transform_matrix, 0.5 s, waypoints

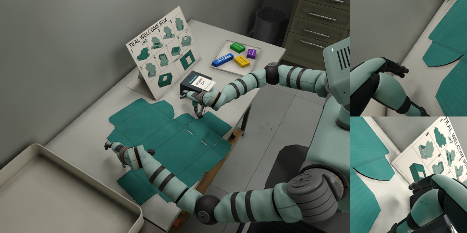R 628 -145 876, 28 -19 -94, 91 -24 32, 81, tips 13 -10 103, 18 89 104, 3 90 105. L 736 257 880, 34 1 -94, -91 24 -33, 81, tips 13 10 103, 18 -89 104, 3 -90 105. Base. Camera 179 734 1860, 35 -58 -73, -86 -51 0
right matrix: 0.289 0.914 0.284 0.628 0.952 -0.244 -0.185 -0.145 -0.100 0.324 -0.941 0.876; gripper: 0.081; thumb: 0.013 -0.010 0.103; index: 0.018 0.089 0.104; middle: 0.003 0.090 0.105
left matrix: -0.222 -0.912 0.344 0.736 -0.970 0.241 0.012 0.257 -0.094 -0.331 -0.939 0.880; gripper: 0.081; thumb: 0.013 0.010 0.103; index: 0.018 -0.089 0.104; middle: 0.003 -0.090 0.105
base: 0.000 0.000 0.000

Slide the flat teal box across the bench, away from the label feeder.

right matrix: 0.289 0.914 0.284 0.628 0.952 -0.244 -0.186 -0.145 -0.101 0.324 -0.941 0.865
left matrix: -0.223 -0.912 0.343 0.735 -0.970 0.242 0.013 0.257 -0.095 -0.330 -0.939 0.868
